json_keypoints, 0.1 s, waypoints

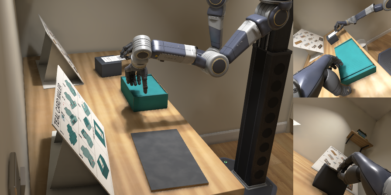R 521 -373 921, 90 9 -42, 42 4 91, 0, tips 15 38 124, 24 51 126, 7 52 125, -10 40 64, -21 39 57. L 575 96 954, -14 0 -99, -3 100 0, 73, tips 15 -3 124, 21 -91 126, 4 -91 125, -12 -91 122, -27 -90 109. Base. Camera 1012 1387 1544, -30 -85 -43, -95 32 3
{"right": {"points": [412.7, -383.9, 971.6, 516.8, -373.3, 912.0, 525.1, -372.4, 930.1], "thumb": [14.9, 38.4, 124.4], "index": [23.7, 51.3, 125.8], "middle": [6.7, 51.9, 125.3], "ring": [-10.0, 40.4, 63.8], "little": [-21.0, 39.3, 57.3]}, "left": {"points": [591.6, 96.5, 1072.5, 573.9, 142.8, 953.7, 576.9, 50.0, 953.4], "thumb": [15.3, -2.9, 124.3], "index": [20.9, -90.6, 125.6], "middle": [3.7, -90.9, 125.3], "ring": [-12.4, -91.4, 121.9], "little": [-26.9, -90.0, 108.8]}, "base": [0.0, 0.0, 0.000]}

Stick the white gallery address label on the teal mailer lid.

{"right": {"points": [411.4, -384.5, 986.1, 514.8, -373.9, 925.2, 523.4, -373.0, 943.2], "thumb": [15.9, 45.5, 122.2], "index": [22.2, 46.0, 123.9], "middle": [6.4, 49.2, 123.8], "ring": [-10.0, 40.4, 59.3], "little": [-21.1, 39.3, 54.3]}, "left": {"points": [591.9, 97.0, 1072.6, 574.1, 142.7, 953.8, 576.3, 51.0, 953.6], "thumb": [15.4, -3.0, 124.3], "index": [21.4, -90.6, 125.7], "middle": [3.7, -91.1, 125.4], "ring": [-12.3, -91.6, 121.9], "little": [-27.6, -93.1, 107.6]}, "base": [0.6, 0.0, 0.000]}
